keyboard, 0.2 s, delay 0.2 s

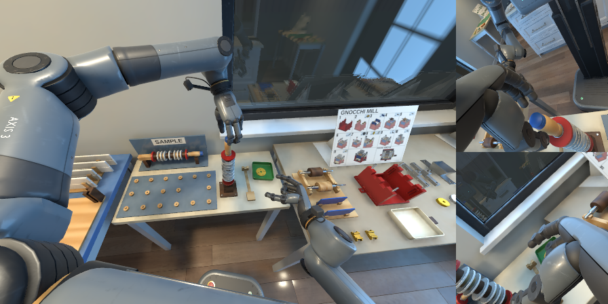R 170 487 282, -77 33 55, 61 13 78, 50, tips 16 1 123, 28 91 125, 6 44 74, -13 40 66. L -4 345 399, 1 100 1, -51 0 86, 50, tips 17 -14 123, 27 -80 125, 6 -80 125, -13 -40 67. Head 8 47. Camera 716, 0 73 68, 100 0 0

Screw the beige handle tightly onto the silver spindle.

L> a35 r11 s20
